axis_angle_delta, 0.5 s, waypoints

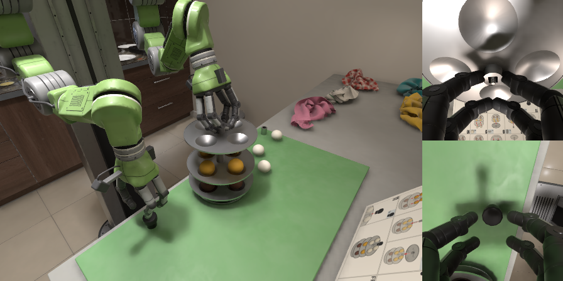R 480 -158 94, 0 0 -100, -98 -18 0, 35, tips 19 -25 147, 18 26 147, -18 25 147, -18 -25 147. L 535 67 226, 40 -3 -91, 7 100 0, 16, tips 19 16 146, 18 -16 146, -18 -5 142, -18 6 142. Base. Camera 852 -306 503, -59 60 -55, 73 68 -3

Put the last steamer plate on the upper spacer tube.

right position: 0.0 0.0 0.0; rotation: -0.20 0.98 0.06 0.1; gripper: 3.5; index: 0.0 0.1 0.0; middle: 0.0 0.0 0.0; ring: 0.0 0.0 0.0
left position: 0.0 0.0 -3.6; gripper: 0.1; thumb: 0.0 -1.3 -0.5; index: 0.0 1.9 -0.8; middle: 0.0 0.7 -0.4; ring: 0.0 -0.7 -0.4
base: 0.0 0.0 0.0
